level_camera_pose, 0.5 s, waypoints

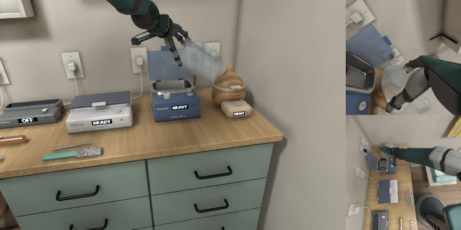R 32 171 820, 44 86 25, 26 -39 88, 96, tips 15 -14 122, 22 103 125, 4 100 126. Camera 1198, -2 46 89, 100 4 0
R508543455544586525526461588096t500500500i500500500m500500500

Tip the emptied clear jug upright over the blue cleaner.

R508538449518594530561466572085t500532504i499474504m500482499
